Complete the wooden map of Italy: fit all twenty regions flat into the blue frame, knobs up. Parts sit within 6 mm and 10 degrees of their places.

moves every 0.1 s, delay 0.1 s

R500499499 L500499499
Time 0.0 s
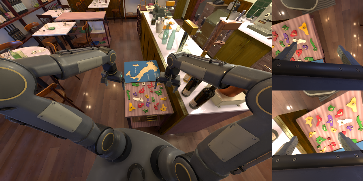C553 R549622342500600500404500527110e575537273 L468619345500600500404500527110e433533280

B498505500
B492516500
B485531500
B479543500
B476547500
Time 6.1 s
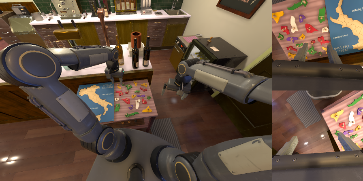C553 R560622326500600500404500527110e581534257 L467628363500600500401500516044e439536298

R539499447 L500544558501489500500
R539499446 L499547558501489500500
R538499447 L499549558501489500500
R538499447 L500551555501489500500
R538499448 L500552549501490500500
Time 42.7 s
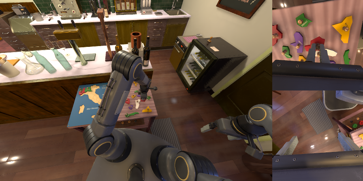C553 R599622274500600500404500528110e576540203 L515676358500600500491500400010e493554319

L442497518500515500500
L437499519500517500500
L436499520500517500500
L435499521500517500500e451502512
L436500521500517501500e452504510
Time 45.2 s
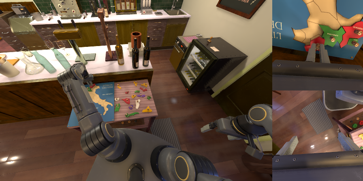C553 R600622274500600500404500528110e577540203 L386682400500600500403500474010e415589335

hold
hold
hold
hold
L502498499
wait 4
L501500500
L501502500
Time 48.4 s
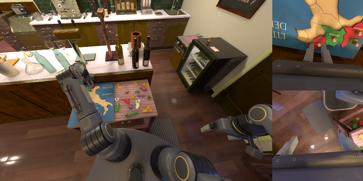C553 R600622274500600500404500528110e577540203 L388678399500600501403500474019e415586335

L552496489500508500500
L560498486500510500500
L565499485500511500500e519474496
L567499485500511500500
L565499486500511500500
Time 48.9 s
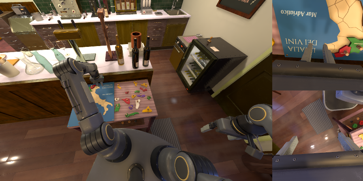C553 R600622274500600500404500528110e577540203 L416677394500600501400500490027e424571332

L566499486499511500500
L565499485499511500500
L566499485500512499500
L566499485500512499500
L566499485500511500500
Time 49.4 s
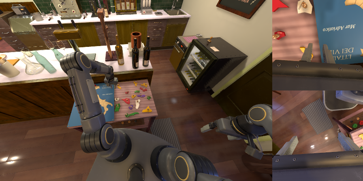C553 R600622274500600500404500528110e577540203 L449677387500600500401500510027e437563333

L567499485500511500500
L566499485500511500500
L564499486500511499500
L566500486500511499500
L565499486500511500500e533505504
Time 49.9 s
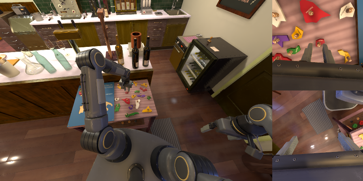C553 R600622274500600500404500528110e577540203 L483677380500600500404500529027e453561334

L566499485500511500500
L564499486500511500500
L565499486500511499500
L562500486500511499500
L556501487500510500500
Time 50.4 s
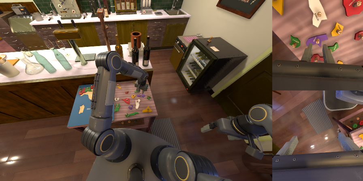C553 R599622274500600500404500528110e576540203 L516677373500600500412500547027e471563336

L543505490500507500500
L529509493500505500500
L513511497
L505509499
L500505500
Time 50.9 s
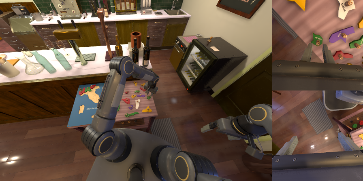C553 R599622274500600500404500528110e576540203 L533681369499600500417499556027e485569336

hold
hold
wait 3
L498500499
L497500499
hold
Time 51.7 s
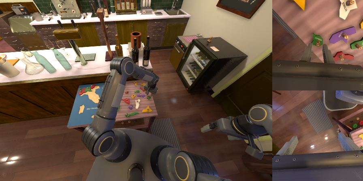C553 R599622274500600500404500528110e576540203 L533682369499600500417500556027e485570337

L499499500
hold
hold
L499502499
L499505499
L499508499
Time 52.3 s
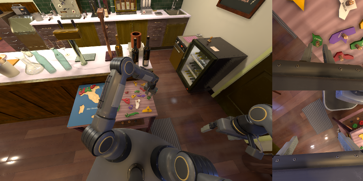C553 R599622274500600500404500528110e576540203 L532682370499600500417500556027e485570337

L500510499
L499509499
L499507500
L499503500
hold
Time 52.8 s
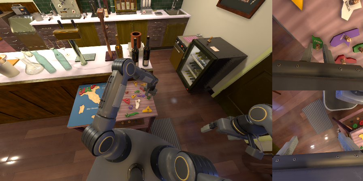C553 R599622274500600500404500528110e576540203 L532687369499600500417500556027e486573338

hold
L499499500500500499479
hold
hold
hold
hold
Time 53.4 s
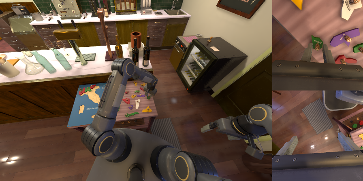C553 R599622274500600500404500528110e576540203 L532687370500600500417500556024e486573338

hold
hold
hold
L500493499
L499486499
L496478500
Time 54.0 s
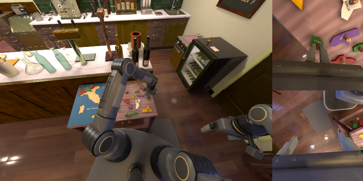C553 R599622274500600500404500528110e576540203 L532685369500600500417500556010e486573338

L490473501500498500500
L476476505500495500500
L461483509500491500500
L445492512500488500500
L437497513500487500500
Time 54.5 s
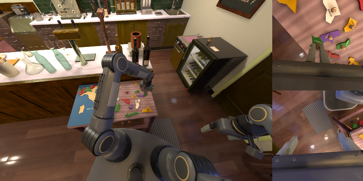C553 R599622274500600500404500528110e576540203 L521675372500600500412500548010e478564335

L430500515500485501500e459492501
L431500515500485500500
L430499516500485500500
L432499515500485500500
L432499515500485501500
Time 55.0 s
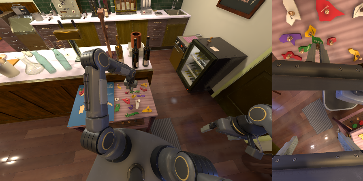C553 R600622274500600500404500528110e577540203 L487675380500600500403500524010e458561335

L432500515500485501500
L430499516500485500500
L430499516500485500500
L430499515501485500500
L430500515501485500500
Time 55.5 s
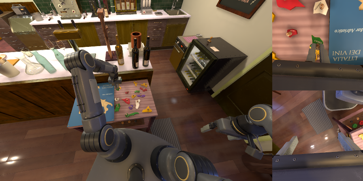C553 R600622274500600500404500528110e577540203 L452675388500600500400500498010e442562333

L431500515500485500500
L431500515500485501500
L431499515500485501500
L433499515500485500500
L441501513500487500500
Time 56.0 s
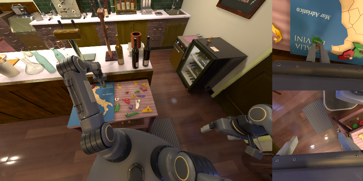C553 R600622274500600500404500528110e577540203 L417675396500600500404500472010e428569333

L454504510501490500500
L471510506501494501500
L485515503500497501500
L495516501
L499512499
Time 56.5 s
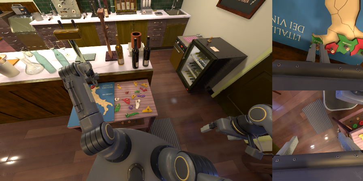C553 R600622274500600500404500528110e577540203 L399680400500600500409500459010e421581336

L500507499501500500500
hold
hold
L501498499
hold
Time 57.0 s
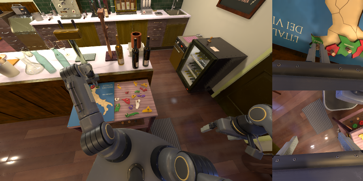C553 R600622274500600500404500528110e577540203 L399683400500600500409500459010e421583337

L501499499
L501501499
L501503499
L500504499
L501503499500501500500
